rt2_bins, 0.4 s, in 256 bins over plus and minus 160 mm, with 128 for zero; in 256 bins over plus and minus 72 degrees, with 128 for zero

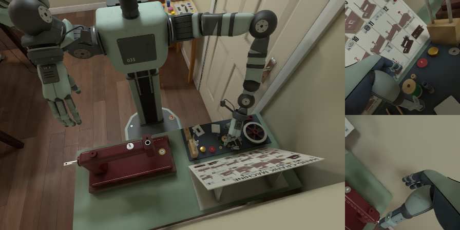R 438 -184 478, 0 0 -100, 100 0 0, 81, tips 13 -10 103, 18 89 104, 3 90 105, -11 90 102. L 455 326 70, -7 -24 -97, -94 34 -1, 52, tips 13 4 104, 13 -84 105, 5 -37 63, -8 -34 55. Base. Camera 750 -7 849, -52 13 -85, 24 97 0

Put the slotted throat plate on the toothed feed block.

0 128 128 128 128 128 128 0 128 128 128 128 128 128 128 128 128 128 128 128 107 107 132 116 129 144 109 128 128 128 128 131 128 128 128 128 128 128 128 128 128 128
